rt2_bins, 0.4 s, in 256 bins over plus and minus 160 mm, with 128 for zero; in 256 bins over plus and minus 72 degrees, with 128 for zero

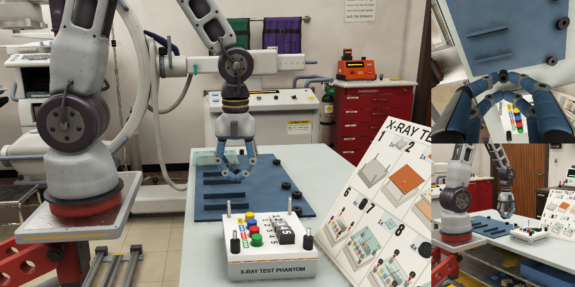R 629 -3 121, 0 2 -100, 98 -19 0, 11, tips 18 -12 147, 18 15 147, -18 6 144, -18 -5 144. Base. Camera 540 -774 405, 5 96 -26, 100 -6 -3

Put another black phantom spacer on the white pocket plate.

0 108 60 131 128 128 127 255 128 128 128 128 128 128 128 128 128 128 128 128 128 128 128
